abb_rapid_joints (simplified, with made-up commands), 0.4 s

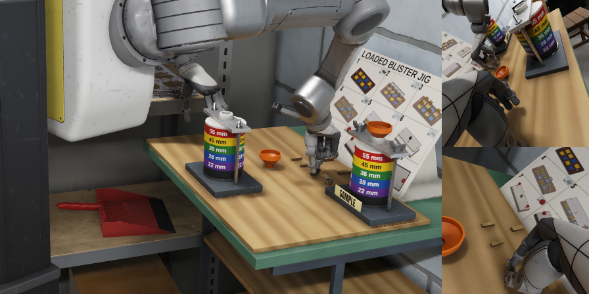R joints 90 26 -120 67 -116 26 -101, 725 -56 31, 0 1 -100, 98 20 0, 2, tips 16 35 134, 18 61 135, 7 47 77, -11 43 69. L joints 44 56 -48 93 97 -63 -51, 635 264 84, 0 0 -100, -13 99 0, 64, tips 12 -11 134, 25 -91 136, 7 -91 135, -11 -92 131. Torso joints 821. Base. Camera -668 -1013 685, 69 63 -34, 69 -72 6
T_ROB_R: MoveAbsJ [89.9,26.1,-120.3,66.9,-116.1,26.2,-101.2], v10, fine, tool0;
T_ROB_R: g_MoveTo 2.3;
T_ROB_R: Set_thumb [16.1,35.4,134.0];
T_ROB_R: Set_index [18.2,60.9,135.1];
T_ROB_R: Set_middle [6.6,46.8,77.1];
T_ROB_R: Set_ring [-10.5,43.4,69.0];
T_ROB_L: MoveAbsJ [44.3,56.0,-47.8,92.7,97.1,-62.7,-51.0], v10, fine, tool0;
T_ROB_L: g_MoveTo 64.0;
T_ROB_L: Set_thumb [12.0,-10.8,134.4];
T_ROB_L: Set_index [24.8,-90.9,135.9];
T_ROB_L: Set_middle [6.9,-91.1,135.5];
T_ROB_L: Set_ring [-11.5,-91.5,131.3];
Set_torso [820.8];
Set_base [0.0,0.0,0.0];

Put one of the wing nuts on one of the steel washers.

T_ROB_R: MoveAbsJ [97.2,26.9,-119.5,76.3,-116.5,35.3,-90.9], v200, fine, tool0;
T_ROB_R: g_MoveTo 0.0;
T_ROB_R: Set_thumb [17.8,51.6,128.6];
T_ROB_R: Set_index [20.4,45.7,129.2];
T_ROB_R: Set_middle [6.6,46.9,72.2];
T_ROB_R: Set_ring [-10.5,43.5,64.2];
T_ROB_L: MoveAbsJ [44.3,56.0,-47.7,92.8,97.1,-62.7,-51.1], v10, fine, tool0;
T_ROB_L: g_MoveTo 64.3;
T_ROB_L: Set_thumb [12.4,-10.5,134.4];
T_ROB_L: Set_index [24.7,-91.1,135.9];
T_ROB_L: Set_middle [6.9,-91.3,135.5];
T_ROB_L: Set_ring [-11.4,-92.1,131.2];
Set_base [-0.1,-0.1,0.0];
